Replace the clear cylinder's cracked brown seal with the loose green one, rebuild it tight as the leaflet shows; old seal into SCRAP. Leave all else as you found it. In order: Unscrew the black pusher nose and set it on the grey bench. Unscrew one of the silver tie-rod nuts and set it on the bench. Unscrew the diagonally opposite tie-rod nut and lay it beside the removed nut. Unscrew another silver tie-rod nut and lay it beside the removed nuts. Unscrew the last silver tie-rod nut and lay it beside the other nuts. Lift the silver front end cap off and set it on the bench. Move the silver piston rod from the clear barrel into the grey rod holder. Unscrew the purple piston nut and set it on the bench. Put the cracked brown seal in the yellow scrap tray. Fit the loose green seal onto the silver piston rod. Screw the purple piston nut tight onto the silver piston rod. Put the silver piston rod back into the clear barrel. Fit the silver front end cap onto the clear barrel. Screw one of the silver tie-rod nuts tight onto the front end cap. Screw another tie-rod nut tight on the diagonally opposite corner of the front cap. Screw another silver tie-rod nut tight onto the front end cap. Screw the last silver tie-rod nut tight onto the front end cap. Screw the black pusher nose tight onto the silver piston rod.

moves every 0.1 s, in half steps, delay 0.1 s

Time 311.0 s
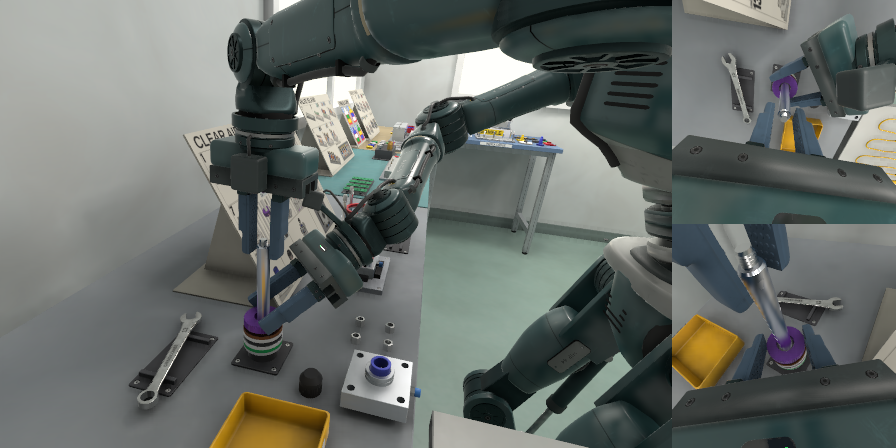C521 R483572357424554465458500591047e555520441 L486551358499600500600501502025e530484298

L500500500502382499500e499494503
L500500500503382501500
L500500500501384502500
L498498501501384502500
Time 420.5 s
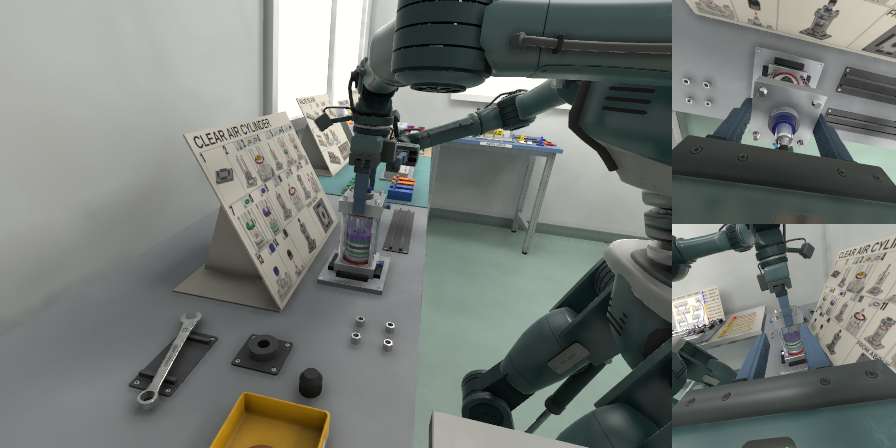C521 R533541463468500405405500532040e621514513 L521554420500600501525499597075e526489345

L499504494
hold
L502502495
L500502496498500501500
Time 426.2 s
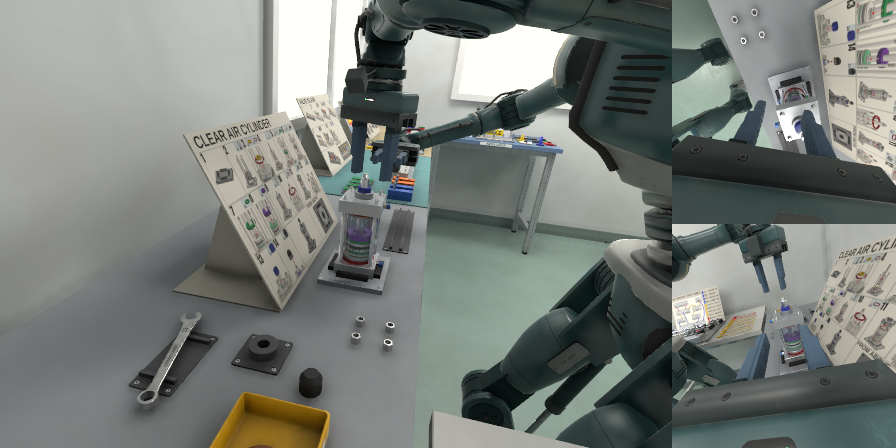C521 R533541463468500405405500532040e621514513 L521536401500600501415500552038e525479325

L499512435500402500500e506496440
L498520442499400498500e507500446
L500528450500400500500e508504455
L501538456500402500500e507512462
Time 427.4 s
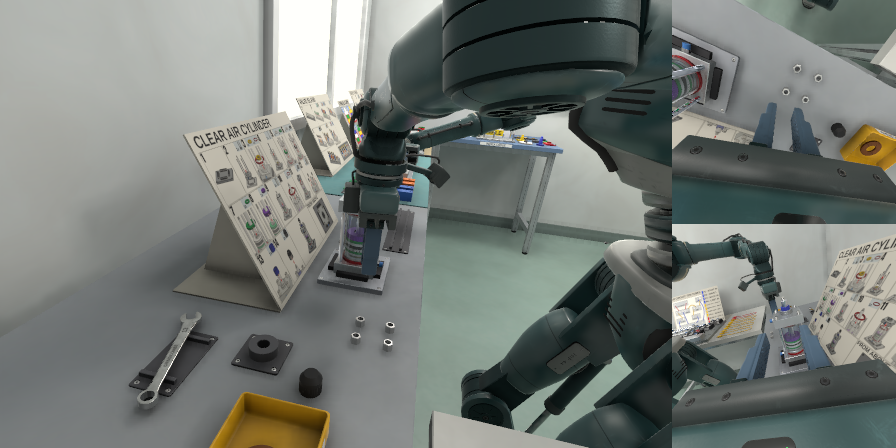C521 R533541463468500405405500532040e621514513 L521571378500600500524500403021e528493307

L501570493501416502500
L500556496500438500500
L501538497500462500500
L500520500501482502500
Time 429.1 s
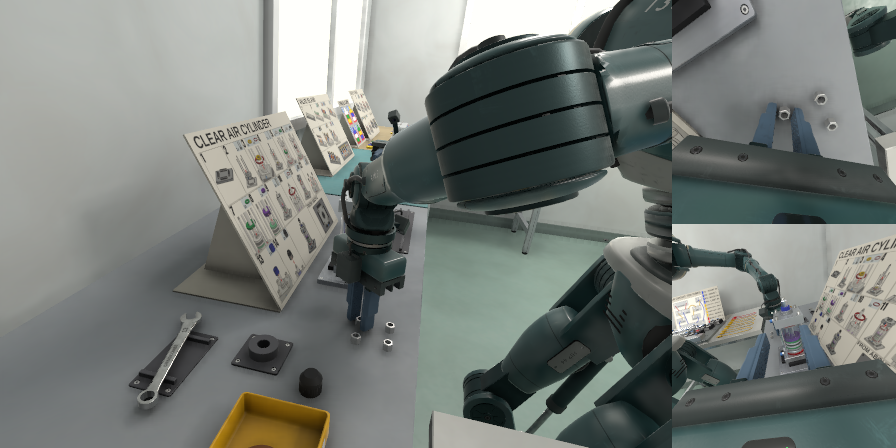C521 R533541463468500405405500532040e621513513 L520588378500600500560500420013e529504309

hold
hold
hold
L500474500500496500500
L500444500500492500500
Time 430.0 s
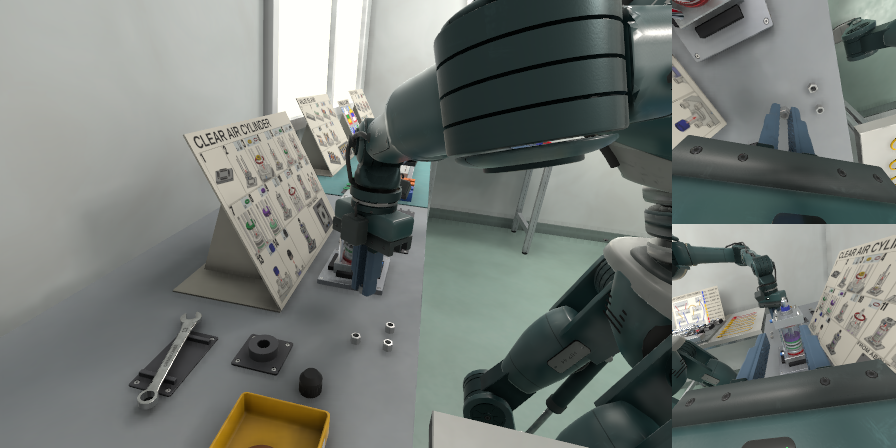C521 R533541463468500405405500532040e621513513 L520567380499600500570501429012e528492307

L505392534500474500500e490450524
L508404553499474498500e489458542
L512434573499474498500e487466568
L515466592500476500500
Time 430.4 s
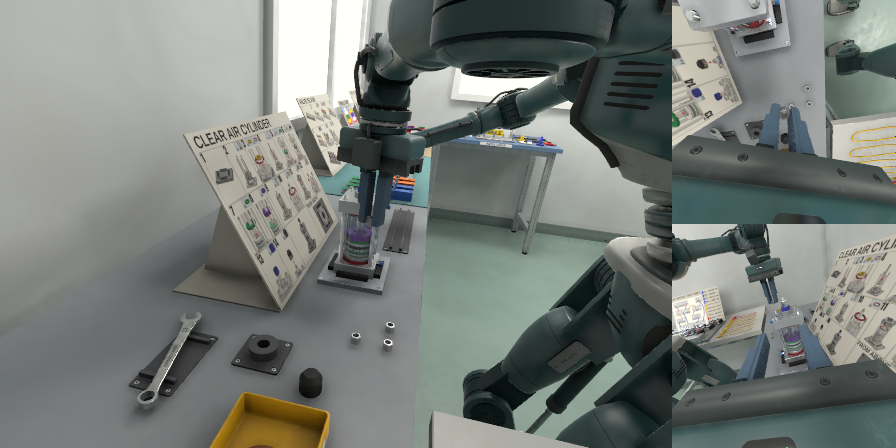C521 R533541463468500405405500532040e621513513 L521544389500600500583500444012e525482316

L518486597501478502500
L517494591503482501500
L513500566503488501500
L508502539501492502500
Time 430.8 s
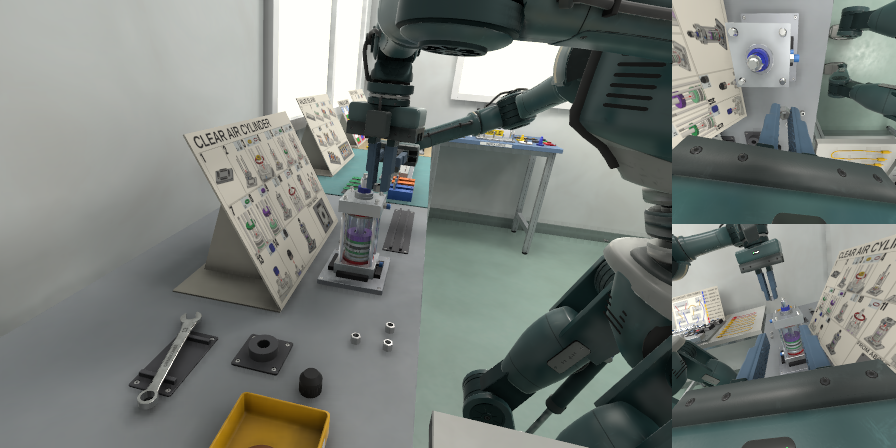C521 R533541463468500405405500532040e621513513 L525541410500600500591500458012e525482335

L502502517
hold
hold
L500516500500490500500
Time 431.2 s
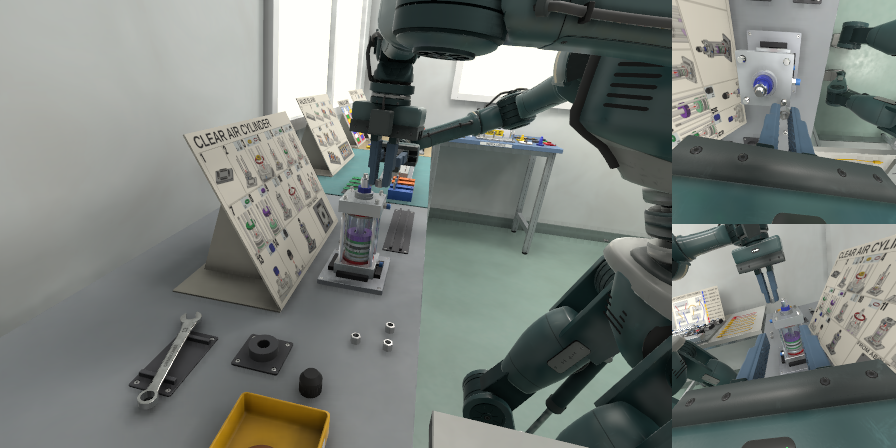C521 R533541463468500405405500532040e621513513 L526542412499600500591500459012e525482337

L500530500500482500500
L500528500502486499500
L500516500
L500510500
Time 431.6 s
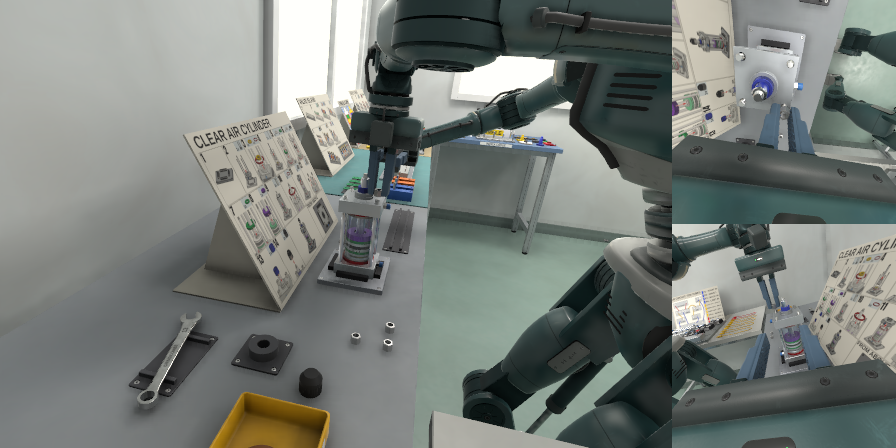C521 R533541463468500405405500532040e621513513 L526547412500600500595500468012e525485337

L500508500
L500504500500500500500
hold
hold
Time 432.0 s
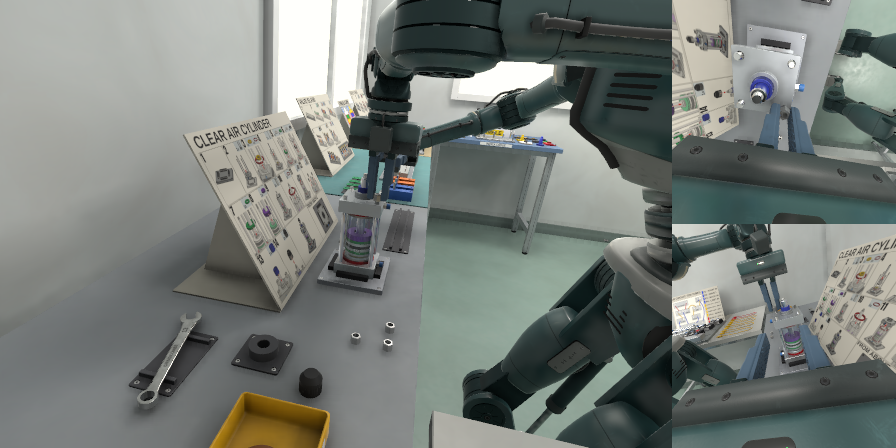C521 R533541463468500405405500532040e621513513 L526548412500600500595500468012e525486337

L501502502500546500500e500498500
L501502502499592498500
L501502502497608499500
L501502502498608501500e499500503
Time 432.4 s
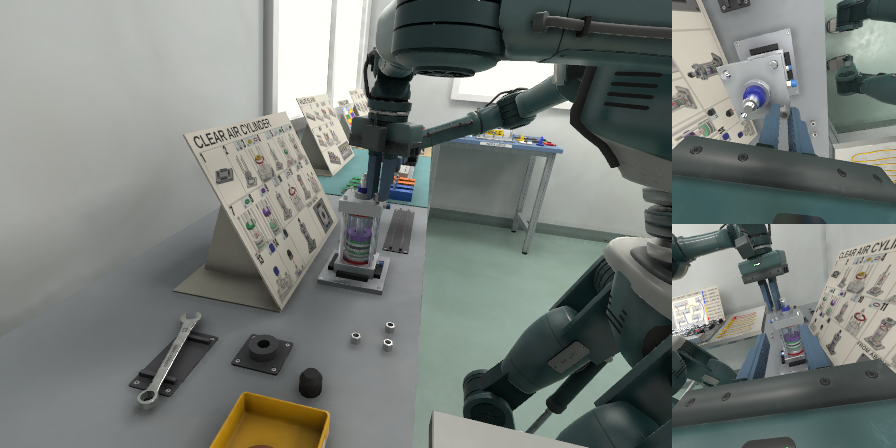C521 R533541463468500405405500532040e621513513 L526548412500600500564500423012e525486337

L501502502499608498500
L501504502499608498500e499500503
L501504502499610498500
L500504500497608499500
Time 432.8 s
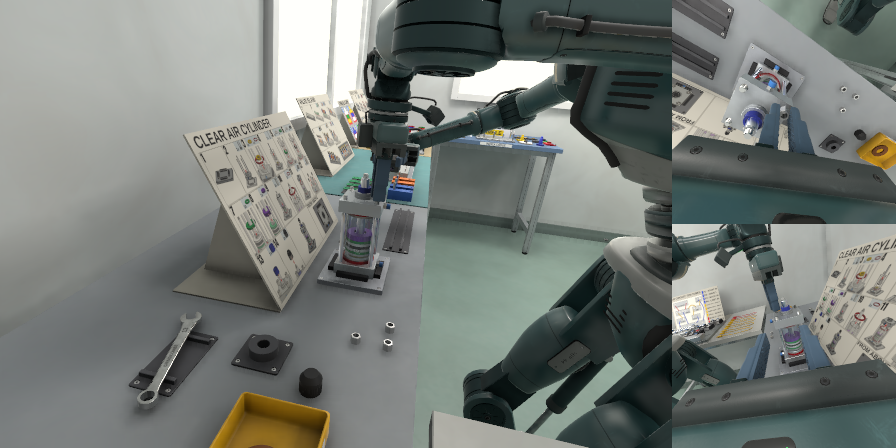C521 R533541463468500405405500532040e621513513 L526548412500600500486500401012e525486337

L500504500498608501500e499500503
L501504502497608499500
L501504502497608499500
L500504500499610498500e498500501
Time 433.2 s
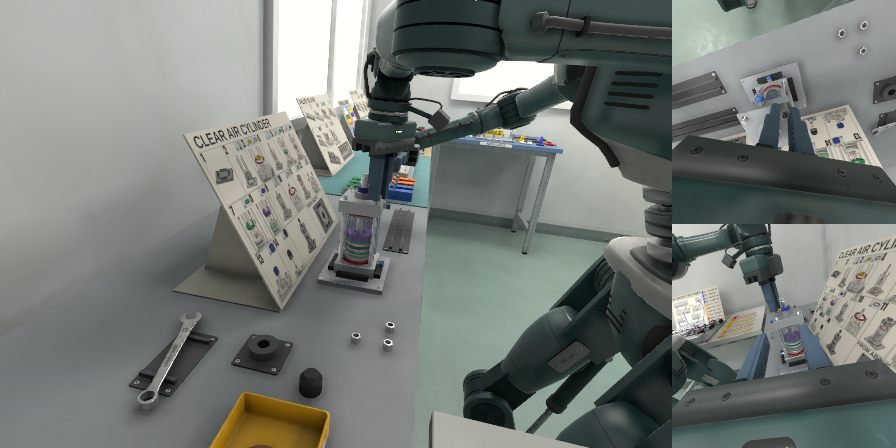C521 R533541463468500405405500532040e621513513 L526548412500600500412500452012e525486337

L500502500499608498500
L500502500498608501500
L500502500498608501500
L500502500497610499500e499496503
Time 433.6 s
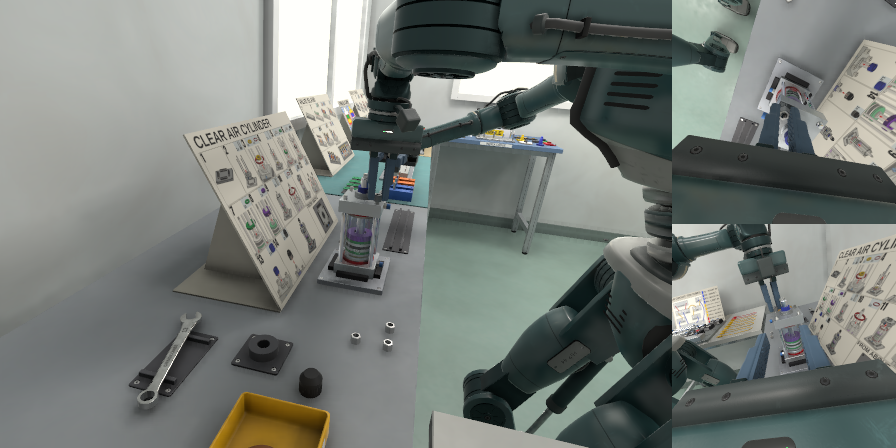C521 R533541463468500405405500532040e621513513 L526548412500600500403500523012e525486337

L500502500497608499500
L500502500498608501500
L500502500500610500500
L500502500497610499500e499498503
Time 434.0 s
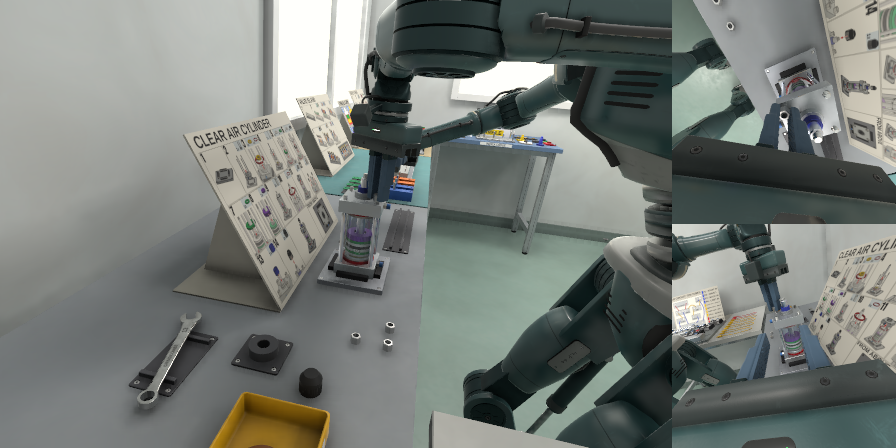C521 R533541463468500405405500532040e621513513 L526548412500600500451500587012e525486337

L500502500497608499500
L500502500499608498500
L500502500500610500500e499500498
L500502500500608500500
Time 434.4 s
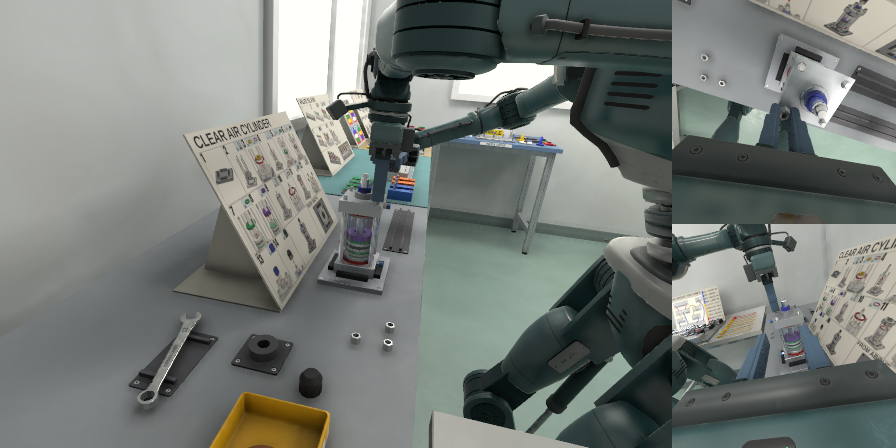C521 R533541463468500405405500532040e621513513 L526548412500600500532500595012e525486337

L500502500497608499500
L501502502497610499500e500498504
L501502502497610499500
L501502502500602500510
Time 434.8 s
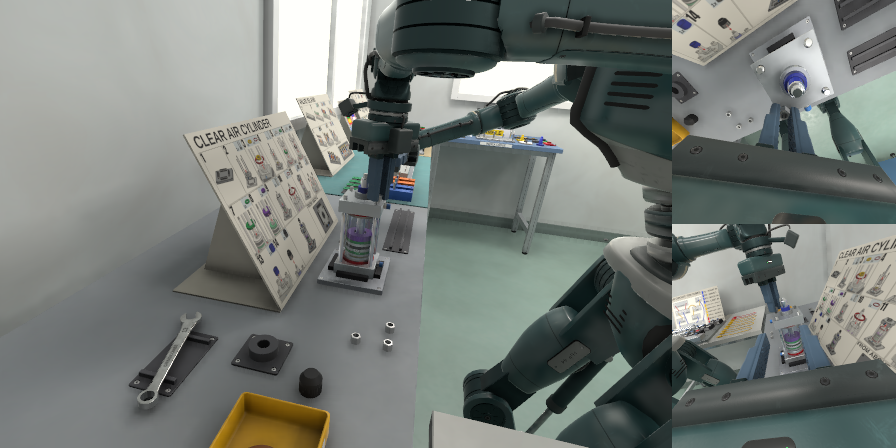C521 R533541463468500405405500532040e621513513 L526548412500600500591500541012e525486337

L501502502500564500509
L498502501
hold
L499500498500492500500
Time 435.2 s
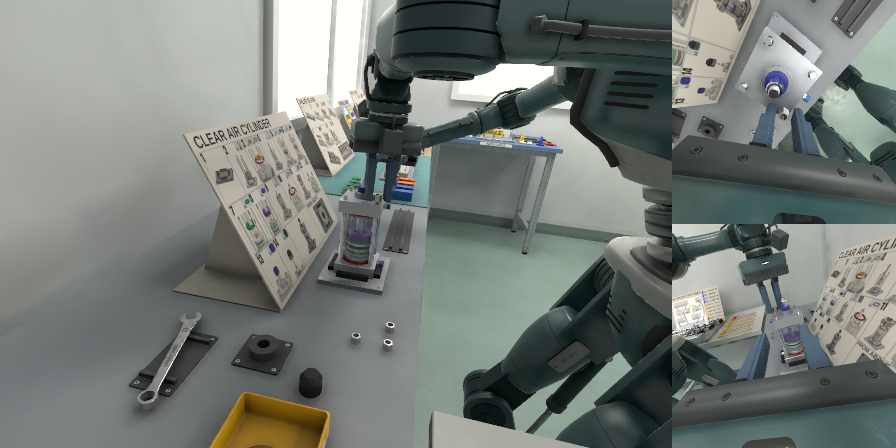C521 R533541463468500405405500532040e621513513 L526548412500600500599500513021e525486337

L500500500500452500500e499494498
L500500500500408500500
L500498500500388500500
L500500500503386501500e498498501
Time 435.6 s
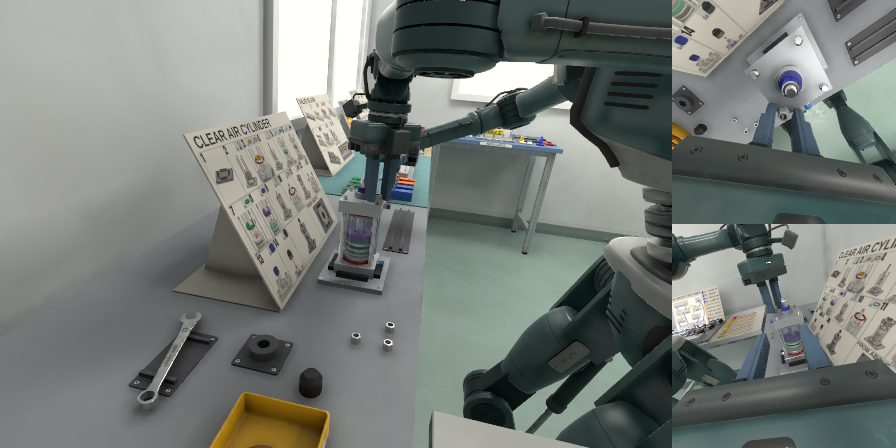C521 R533541463468500405405500532040e621513513 L526548412500600500568500573021e525486337

L500500500501386502500
L500500500501386502500
L500500500503386501500e498500501
L500500500502386499500
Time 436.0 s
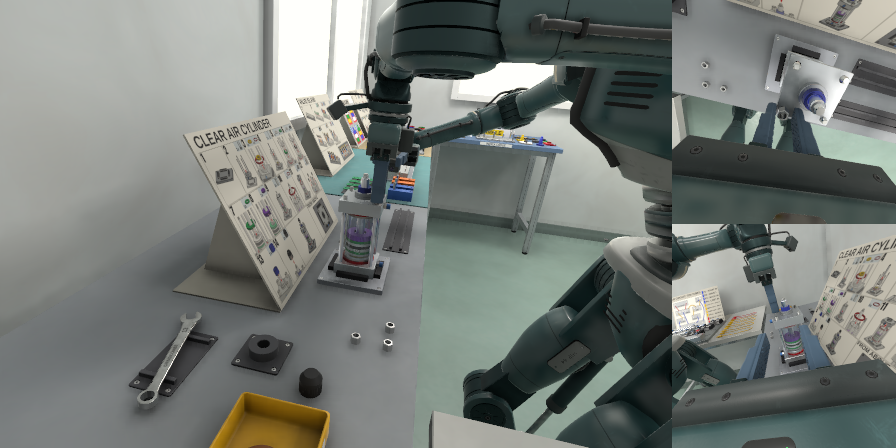C521 R533541463468500405405500532040e621513513 L526548412500600500498500600021e525486337

L500500500500386500500
L500500500500386500500e499498503
L500500500501386502500
L500500500501386502500
